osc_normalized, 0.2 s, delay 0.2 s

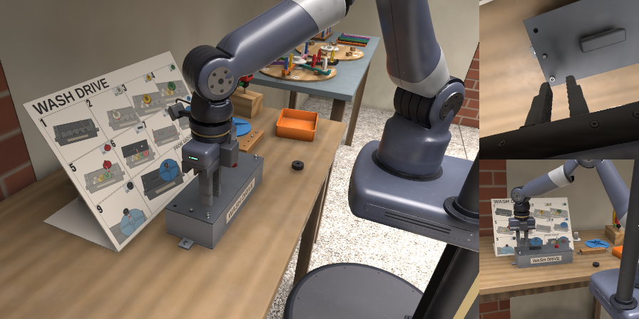R 394 401 112, 0 -1 -100, 0 -100 1, 22. Base. Camera 154 855 493, 33 -79 -51, -91 -41 4

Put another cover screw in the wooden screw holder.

[0.000, 0.003, -0.055, 0.000, 0.000, 0.000, 0.60, 0.000, 0.000, 0.000]
